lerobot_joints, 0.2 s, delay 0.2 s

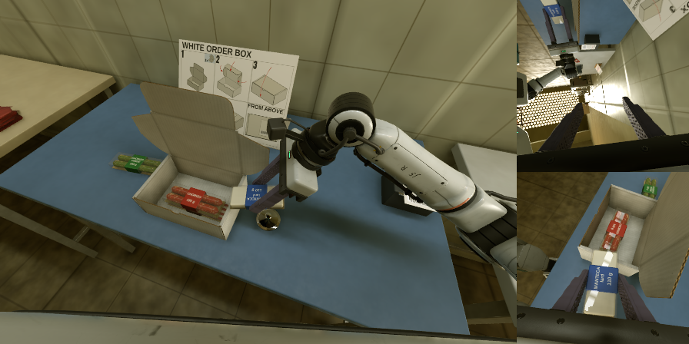R joints 52 27 -54 114 -108 86 -16, 394 18 125, 2 51 -86, 100 -3 0, 57. L joints 91 38 -37 52 -52 101 127, 540 196 514, 0 -96 -29, 100 0 1, 78. Torso joints 344. Base. Head 3 52. Camera 145 4 527, 62 3 -78, 5 -100 0
{"right_j1.pos": 52.2, "right_j2.pos": 26.9, "right_j3.pos": -54.5, "right_j4.pos": 114.5, "right_j5.pos": -107.7, "right_j6.pos": 86.3, "right_j7.pos": -15.8, "right_grip.pos": 45, "left_j1.pos": 90.8, "left_j2.pos": 38.2, "left_j3.pos": -36.9, "left_j4.pos": 51.7, "left_j5.pos": -52.1, "left_j6.pos": 101.3, "left_j7.pos": 127.5, "left_grip.pos": 61, "t1.pos": 344.4, "forward.pos": 0.0, "left.pos": 0.0, "turn_left.pos": 0.0, "pan.pos": 2.8, "tilt.pos": 51.7}

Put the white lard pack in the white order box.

{"right_j1.pos": 54.0, "right_j2.pos": 10.2, "right_j3.pos": -61.5, "right_j4.pos": 104.6, "right_j5.pos": -121.0, "right_j6.pos": 80.8, "right_j7.pos": -2.9, "right_grip.pos": 37, "left_j1.pos": 90.7, "left_j2.pos": 38.2, "left_j3.pos": -36.9, "left_j4.pos": 51.7, "left_j5.pos": -52.1, "left_j6.pos": 101.3, "left_j7.pos": 127.5, "left_grip.pos": 61, "t1.pos": 344.5, "forward.pos": 0.0, "left.pos": 0.0, "turn_left.pos": 0.0, "pan.pos": 2.8, "tilt.pos": 51.7}
